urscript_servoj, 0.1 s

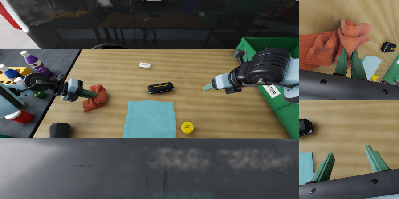R joints 114 69 -97 129 -114 70 54, 468 -287 140, 42 7 -91, 18 -98 1, 65. L joints 75 72 -70 105 -73 47 35, 480 293 54, 24 -62 -75, 23 -71 66, 9. Torso joints 440. Base. Head 0 58. Camera 164 0 518, 53 0 -85, 0 -100 0
servoj([1.9868, 1.1976, -1.6890, 2.2442, -1.9870, 1.2233, 0.9483]) # right
rq_move(103) # right
servoj([1.3102, 1.2501, -1.2206, 1.8273, -1.2668, 0.8197, 0.6155]) # left
rq_move(233) # left
set_torso([0.440])
set_base([0.000, 0.000, 0.0000])
set_head([0.0019, 1.0100])

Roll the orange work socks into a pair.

servoj([1.9864, 1.1970, -1.6893, 2.2430, -1.9870, 1.2231, 0.9478]) # right
servoj([1.2493, 1.2669, -1.2004, 1.7893, -1.1546, 0.7772, 0.4852]) # left
rq_move(237) # left
